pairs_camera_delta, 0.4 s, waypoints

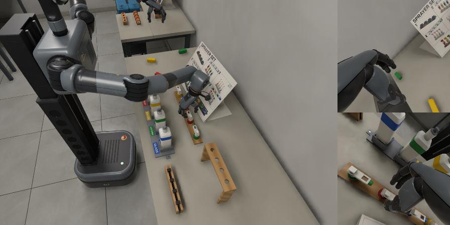R 121 2 1138, 30 56 77, -92 38 9, 42, tips 17 18 124, 26 76 125, 6 76 125, -13 41 66. L -82 -610 1354, 0 65 76, -100 5 -5, 68, tips 17 -4 124, 27 -89 125, 6 -89 125, -13 -41 66. Base. Camera 1720, 0 -65 -76

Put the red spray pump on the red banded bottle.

R: position x=+1 y=+7 z=+7 rotation rx=+0.1 ry=+0.1 rz=+0.0 grip=-10 thumb thumb_x=+0 thumb_y=+5 thumb_z=+0 index index_x=-1 index_y=-6 index_z=+0 middle middle_x=+0 middle_y=-5 middle_z=+0 ring ring_x=+0 ring_y=+0 ring_z=+0 | L: position x=+0 y=+0 z=+0 grip=+1 thumb thumb_x=+0 thumb_y=+1 thumb_z=+0 index index_x=+0 index_y=+0 index_z=+0 middle middle_x=+0 middle_y=+0 middle_z=+0 ring ring_x=+0 ring_y=+0 ring_z=-1 | base forward=+0 left=+0 turn_left=+0.0
